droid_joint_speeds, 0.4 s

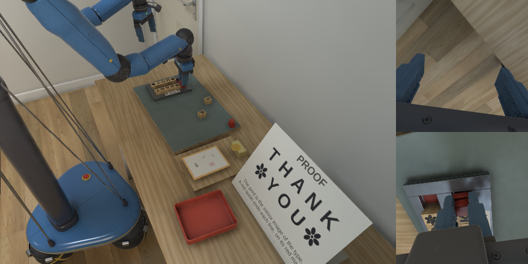R joints -2 22 74 7 -94 20, 574 -168 55, 2 12 -99, -28 -95 -12, 19. L joints -7 29 82 2 -106 118, 612 143 159, 9 -4 -100, -93 -35 -7, 94. Torso joints 740. Camera -132 -1029 817, 49 52 -70, 73 -68 0

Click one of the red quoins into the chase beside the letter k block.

[-0.11, 0.09, -0.17, -0.22, -0.01, 0.09, 1.00, 0.00, 0.00, -0.01, 0.00, 0.00, 0.00, 0.00, 0.000]
